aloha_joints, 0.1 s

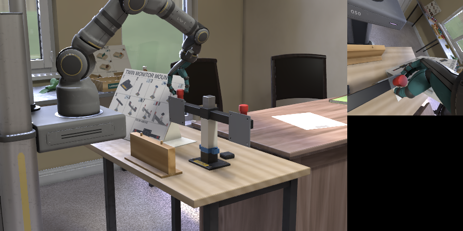R joints 37 36 42 93 -1 71 -118, 454 14 230, 11 -17 -98, -49 85 -20, 35, tips 12 15 105, 20 63 105, 5 63 105. Torso joints 589. Base. Camera -487 -1387 514, 53 82 -22, 84 -55 -2
[0.642, 0.625, 0.730, 1.622, -0.014, 1.241, -2.067, 0.44, 0.012, 0.015, 0.105, 0.020, 0.063, 0.105, 0.005, 0.063, 0.105, 0.589, 0.000, 0.000, 0.000]

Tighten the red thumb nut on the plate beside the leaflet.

[0.641, 0.623, 0.730, 1.623, -0.014, 1.240, -2.064, 0.43, 0.012, 0.017, 0.105, 0.020, 0.062, 0.105, 0.005, 0.062, 0.105, 0.589, 0.000, 0.000, 0.000]
